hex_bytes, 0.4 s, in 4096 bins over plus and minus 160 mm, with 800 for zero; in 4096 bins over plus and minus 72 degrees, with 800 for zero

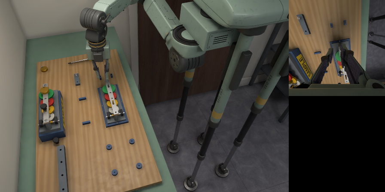R -170 675 730, 0 100 -1, 100 0 10, 22. Base. Camera 791, 0 74 67, 100 -1 0

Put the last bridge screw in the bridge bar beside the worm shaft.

99D6297FD7F880539CD1E800800800
